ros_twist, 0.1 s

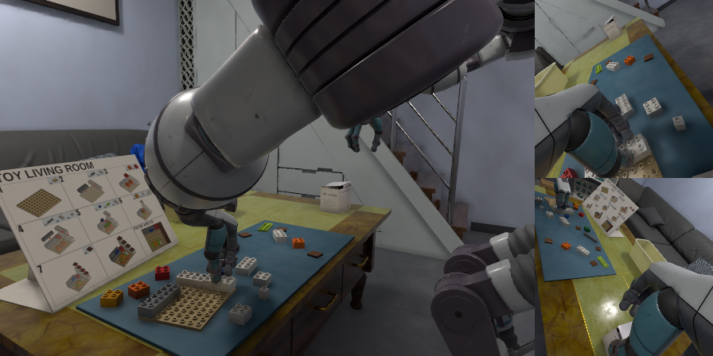R 542 -459 276, 0 0 -100, 70 71 0, 50, tips 22 23 153, 30 93 155, 6 93 154. L 576 341 55, 2 -3 -100, -29 96 -3, 13, tips 21 -41 153, 33 -75 155, 9 -75 154. Camera 105 865 369, 55 -82 -16, -83 -56 1

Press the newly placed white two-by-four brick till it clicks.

right_twist: {linear: {x: 0.000, y: 0.000, z: 0.000}, angular: {x: 0.00, y: 0.00, z: 0.00}}
right_gripper: {position: 0.050}
right_thumb: {thumb_x: 0.000, thumb_y: 0.000, thumb_z: 0.000}
right_index: {index_x: 0.000, index_y: 0.000, index_z: 0.000}
right_middle: {middle_x: 0.000, middle_y: 0.000, middle_z: 0.000}
left_twist: {linear: {x: -0.006, y: -0.001, z: -0.025}, angular: {x: 0.00, y: 0.00, z: 0.00}}
left_gripper: {position: 0.013}
left_thumb: {thumb_x: 0.000, thumb_y: 0.000, thumb_z: 0.000}
left_index: {index_x: 0.000, index_y: 0.000, index_z: 0.000}
left_middle: {middle_x: 0.000, middle_y: 0.000, middle_z: 0.000}
